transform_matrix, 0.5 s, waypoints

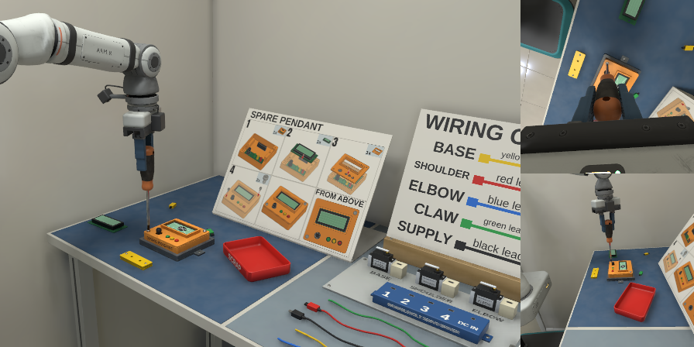R 547 51 200, 0 0 -100, 91 42 0, 31. Camera -247 -787 566, 79 52 -32, 56 -83 2
matrix: -0.422 0.907 0.000 0.547 0.907 0.422 0.000 0.051 0.000 0.000 -1.000 0.200; gripper: 0.031

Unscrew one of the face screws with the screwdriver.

matrix: -0.999 -0.052 0.000 0.548 -0.052 0.999 0.000 0.051 0.000 0.000 -1.000 0.198; gripper: 0.022
